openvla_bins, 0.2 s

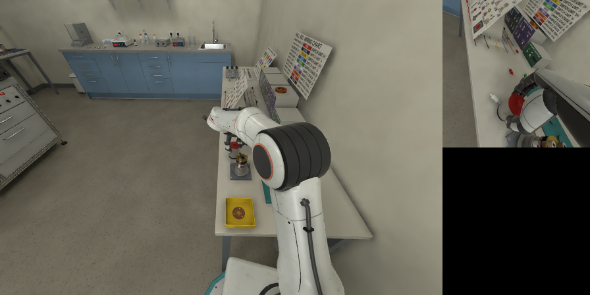R 74 -1 903, 0 73 68, 73 -47 50, 53, tips 21 29 176, 34 103 178, 9 103 177, -14 57 91, -30 56 82. Camera 682, 0 -73 -68

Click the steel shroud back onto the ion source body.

128 128 128 128 128 128 69 128 131 128 128 126 128 127 126 128 128 128 125 128 129 126
